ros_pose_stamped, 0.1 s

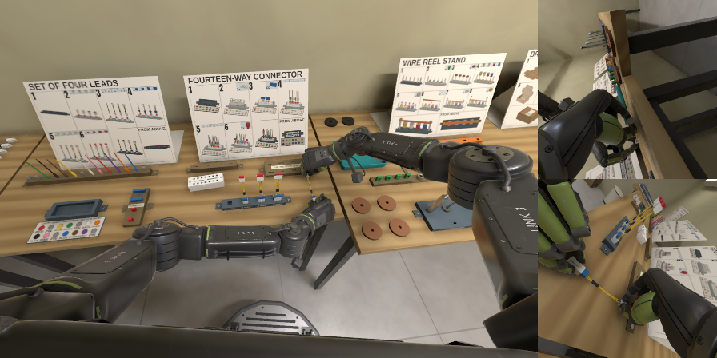R 585 -113 818, 26 11 -96, -12 99 8, 0, tips 15 38 123, 16 55 125, 7 44 66, -10 42 59, -21 40 54. L 467 -131 815, 87 7 -49, -10 99 -4, 0, tips 17 -36 124, 17 -57 125, 7 -45 63, -10 -43 56, -22 -42 51. Base. Head 3 53. Camera 95 2 1420, 61 3 -80, 5 -100 0
right_pose: {position: {x: 0.5855, y: -0.1126, z: 0.8177}, orientation: {x: -0.053, y: 0.989, z: 0.046, w: 0.133}}
right_gripper: {position: 0.0000}
right_thumb: {thumb_x: 0.0151, thumb_y: 0.0375, thumb_z: 0.1231}
right_index: {index_x: 0.0162, index_y: 0.0554, index_z: 0.1247}
right_middle: {middle_x: 0.0069, middle_y: 0.0444, middle_z: 0.0661}
right_ring: {ring_x: -0.0097, ring_y: 0.0416, ring_z: 0.0590}
right_little: {little_x: -0.0211, little_y: 0.0403, little_z: 0.0536}
left_pose: {position: {x: 0.4671, y: -0.1315, z: 0.8147}, orientation: {x: -0.052, y: 0.862, z: 0.009, w: 0.504}}
left_gripper: {position: 0.0004}
left_thumb: {thumb_x: 0.0168, thumb_y: -0.0356, thumb_z: 0.1239}
left_index: {index_x: 0.0166, index_y: -0.0575, index_z: 0.1254}
left_middle: {middle_x: 0.0068, middle_y: -0.0446, middle_z: 0.0630}
left_ring: {ring_x: -0.0097, ring_y: -0.0431, ring_z: 0.0563}
left_little: {little_x: -0.0218, little_y: -0.0421, little_z: 0.0512}
base: {forward: 0.0000, left: 0.0000, turn_left: 0.000}
head: {pan: 0.052, tilt: 0.919}

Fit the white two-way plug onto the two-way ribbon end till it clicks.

right_pose: {position: {x: 0.5856, y: -0.1125, z: 0.8154}, orientation: {x: -0.054, y: 0.989, z: 0.046, w: 0.132}}
right_thumb: {thumb_x: 0.0164, thumb_y: 0.0418, thumb_z: 0.1218}
right_index: {index_x: 0.0170, index_y: 0.0505, index_z: 0.1231}
right_middle: {middle_x: 0.0068, middle_y: 0.0443, middle_z: 0.0659}
right_ring: {ring_x: -0.0098, ring_y: 0.0418, ring_z: 0.0595}
right_little: {little_x: -0.0207, little_y: 0.0404, little_z: 0.0540}
left_pose: {position: {x: 0.4767, y: -0.1267, z: 0.8136}, orientation: {x: -0.054, y: 0.860, z: 0.013, w: 0.507}}
left_gripper: {position: 0.0000}
left_thumb: {thumb_x: 0.0181, thumb_y: -0.0504, thumb_z: 0.1190}
left_index: {index_x: 0.0188, index_y: -0.0415, index_z: 0.1194}
left_middle: {middle_x: 0.0067, middle_y: -0.0447, middle_z: 0.0638}
left_ring: {ring_x: -0.0098, ring_y: -0.0433, ring_z: 0.0562}
left_little: {little_x: -0.0212, little_y: -0.0413, little_z: 0.0519}
base: {forward: 0.0001, left: 0.0000, turn_left: 0.000}
